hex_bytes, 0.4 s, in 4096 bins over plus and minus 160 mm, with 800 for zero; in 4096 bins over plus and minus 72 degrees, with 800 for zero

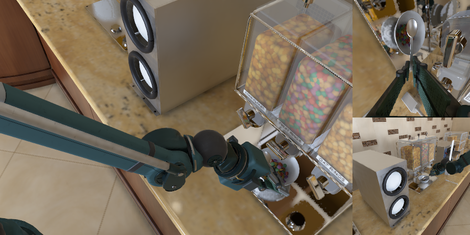R 279 842 416, 69 72 5, 71 -68 19, 9. Camera 954, 0 79 62, 100 0 0

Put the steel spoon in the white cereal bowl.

85B7F889E80B737748FFF
